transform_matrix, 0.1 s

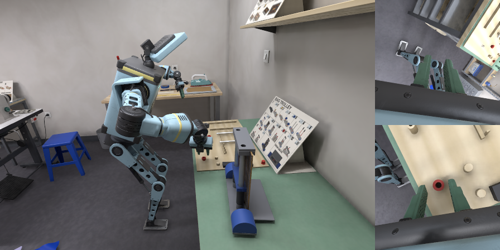R 400 -358 842, 12 45 -88, 97 -25 1, 39. L 292 457 934, 20 -55 -81, 29 -76 58, 23. Base. Camera 337 -1248 1403, -1 91 -40, 100 -2 -7
right matrix: 0.221 0.968 0.123 0.400 0.857 -0.252 0.450 -0.358 0.466 0.006 -0.885 0.842; gripper: 0.039
left matrix: 0.935 0.291 0.202 0.292 0.355 -0.759 -0.547 0.457 -0.006 0.583 -0.813 0.934; gripper: 0.023
base: 0.000 0.000 0.000

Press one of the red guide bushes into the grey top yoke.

right matrix: 0.223 0.968 0.118 0.403 0.854 -0.253 0.454 -0.351 0.469 0.000 -0.883 0.821
